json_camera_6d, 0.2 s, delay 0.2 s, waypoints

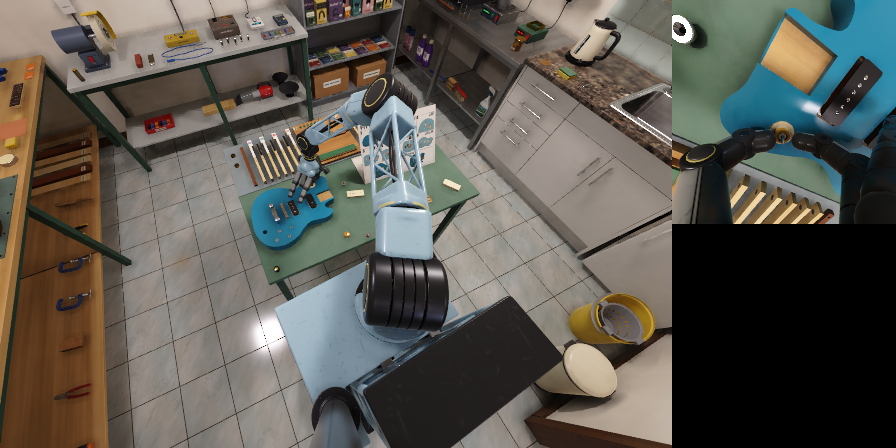R -125 -201 1335, -5 55 83, -55 68 -48, 18, tips 0 -22 158, 30 125 157, 0 20 160, -30 124 157. Camera 1117, 0 -49 -87
{"arm": {"position": [-0.125, -0.201, 1.335], "rotation": [0.831, 0.485, -0.273, -0.554, 0.677, -0.484], "gripper": 0.018, "thumb": [0.000, -0.022, 0.158], "index": [0.030, 0.125, 0.157], "middle": [0.000, 0.020, 0.160], "ring": [-0.030, 0.124, 0.157]}}

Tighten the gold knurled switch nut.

{"arm": {"position": [-0.124, -0.202, 1.336], "rotation": [0.981, 0.167, -0.093, -0.191, 0.808, -0.557], "gripper": 0.018, "thumb": [0.000, -0.023, 0.158], "index": [0.030, 0.125, 0.157], "middle": [0.000, 0.019, 0.160], "ring": [-0.030, 0.124, 0.157]}}
